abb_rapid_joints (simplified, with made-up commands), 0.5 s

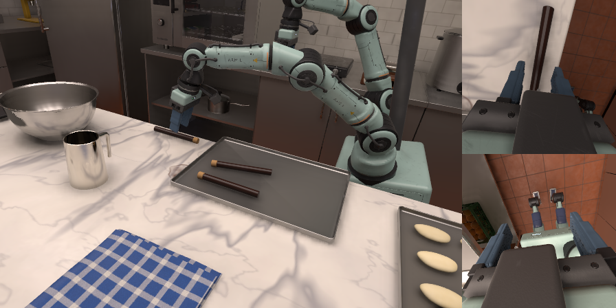R joints -46 20 2 72 -21 95 45, 296 26 198, 0 0 -100, 0 -100 0, 94. L joints 18 32 2 48 -12 71 -20, 494 422 48, 26 0 -97, 0 -100 0, 44. Torso joints 255. Camera -8 1160 448, 35 -80 -49, -90 -43 7
T_ROB_R: MoveAbsJ [-46.1,20.3,1.5,72.4,-21.0,95.4,45.4], v10, fine, tool0;
T_ROB_R: g_MoveTo 94.0;
T_ROB_L: MoveAbsJ [17.7,31.8,2.0,48.5,-12.3,70.9,-19.8], v10, fine, tool0;
T_ROB_L: g_MoveTo 44.2;
Set_torso [255.0];

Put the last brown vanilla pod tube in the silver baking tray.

T_ROB_R: MoveAbsJ [-46.1,20.4,1.5,72.4,-21.0,95.4,45.4], v10, fine, tool0;
T_ROB_L: MoveAbsJ [18.2,33.1,1.9,49.9,-12.1,67.8,-19.8], v20, fine, tool0;
